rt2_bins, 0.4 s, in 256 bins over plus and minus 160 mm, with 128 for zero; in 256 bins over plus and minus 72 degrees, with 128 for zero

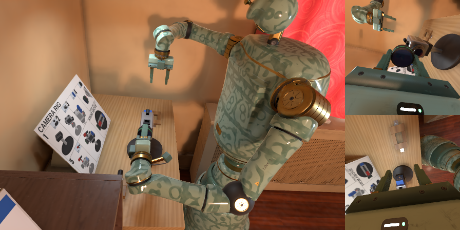R 401 -246 282, 1 0 -100, -100 8 -1, 60. L 472 64 210, -10 -100 0, -2 1 -100, 55. Base. Camera 514 678 734, -18 -80 -57, -98 13 13

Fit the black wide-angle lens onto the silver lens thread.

0 128 128 128 128 128 128 116 128 128 123 128 128 128 151 128 128 128
